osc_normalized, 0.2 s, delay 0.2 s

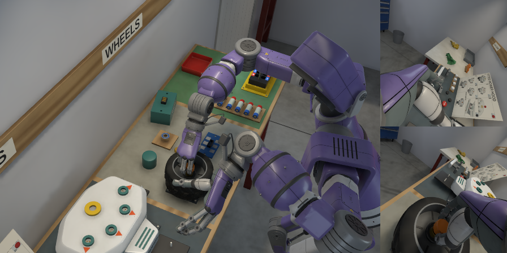R 483 76 968, 1 -1 -100, 16 99 0, 26, tips 15 26 124, 24 67 125, 6 66 125, -10 43 56. L 456 441 1249, 86 14 -49, 31 -91 28, 96, tips 15 12 123, 21 -106 124, 4 -106 125, -13 -107 122. Base. Camera 370 1076 2149, 9 -71 -70, -98 -19 7

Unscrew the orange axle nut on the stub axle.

[0.000, 0.000, 0.000, -0.006, 0.004, 0.578, 0.77, 0.000, 0.000, 0.000, 0.000, 0.000, 0.000, 0.000, 0.000, 0.000, 0.000, 0.000, 0.000, 0.000, 0.000, 0.000, 0.000, 0.000, 0.000, -1.00, 0.000, 0.000, 0.000, 0.000, 0.000, 0.000, 0.000, 0.000, 0.000, 0.000, 0.000, 0.000, 0.000, 0.000, 0.000]
